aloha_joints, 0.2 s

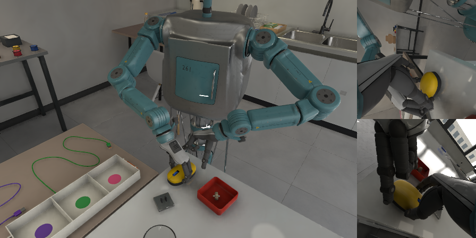R joints 64 8 -83 77 60 -48 1, 464 95 27, 0 1 -100, 39 92 1, 59, tips 15 10 124, 21 84 125, 4 84 125. L joints 53 57 -75 117 81 -35 -77, 409 121 69, 54 -22 -81, 38 93 0, 72, tips 15 13 123, 15 -106 124, 6 -43 74. Torso joints 383. Base. Camera 1019 364 682, -74 -37 -56, -45 89 1
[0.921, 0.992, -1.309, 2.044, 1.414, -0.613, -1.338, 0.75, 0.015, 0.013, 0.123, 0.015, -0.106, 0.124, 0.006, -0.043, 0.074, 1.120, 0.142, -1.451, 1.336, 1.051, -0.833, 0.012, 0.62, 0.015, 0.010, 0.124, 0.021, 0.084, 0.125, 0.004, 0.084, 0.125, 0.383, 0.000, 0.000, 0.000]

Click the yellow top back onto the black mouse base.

[0.920, 1.033, -1.299, 2.063, 1.458, -0.613, -1.376, 0.75, 0.015, 0.013, 0.122, 0.015, -0.106, 0.123, 0.006, -0.043, 0.074, 1.122, 0.144, -1.449, 1.341, 1.051, -0.837, 0.016, 0.62, 0.015, 0.008, 0.124, 0.021, 0.085, 0.125, 0.004, 0.085, 0.125, 0.383, 0.000, 0.000, 0.000]
